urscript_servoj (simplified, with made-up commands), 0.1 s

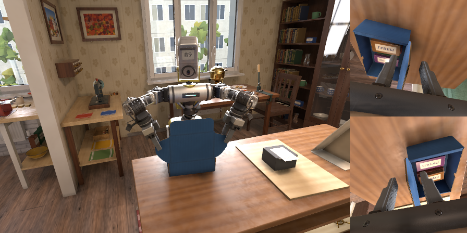R joints 91 35 -68 52 98 -102 -70, 572 -245 189, -2 37 -93, -100 -2 2, 42. L joints 89 19 -67 58 95 -95 -48, 566 75 189, -1 -38 -93, 100 2 -2, 42. Torso joints 337. Base. Camera 1389 -246 636, -93 10 -36, 12 99 -4
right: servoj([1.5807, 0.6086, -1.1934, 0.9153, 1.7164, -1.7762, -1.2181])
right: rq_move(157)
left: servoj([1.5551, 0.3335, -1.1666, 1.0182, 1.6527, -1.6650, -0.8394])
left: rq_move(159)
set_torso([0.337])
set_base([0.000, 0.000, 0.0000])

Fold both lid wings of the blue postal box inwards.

right: servoj([1.5746, 0.6144, -1.1878, 0.9307, 1.7189, -1.7681, -1.2111])
right: rq_move(250)
left: servoj([1.5536, 0.3256, -1.1675, 1.0128, 1.6500, -1.6619, -0.8382])
left: rq_move(251)
set_base([0.000, 0.000, -0.0004])
